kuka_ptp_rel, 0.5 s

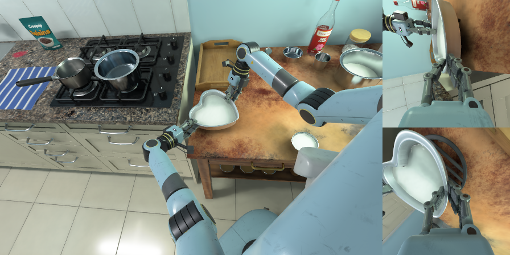R joints 31 14 67 -147 98 5, 541 -278 65, 3 35 -93, -12 -93 -36, 3. L joints 30 -11 47 64 -69 -7, 549 -85 77, 17 -93 -34, -7 33 -94, 3. Torso joints 535. Camera 118 175 792, 49 -27 -83, -63 -77 -12

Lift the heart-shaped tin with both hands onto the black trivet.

R: PTP_REL {A1 3.77, A2 -0.78, A3 -8.04, A4 -1.21, A5 -2.80, A6 -4.59}
R: GRIP(0.0)
L: PTP_REL {A1 0.97, A2 -0.03, A3 -3.65, A4 1.45, A5 3.43, A6 -1.70}
L: GRIP(0.2)
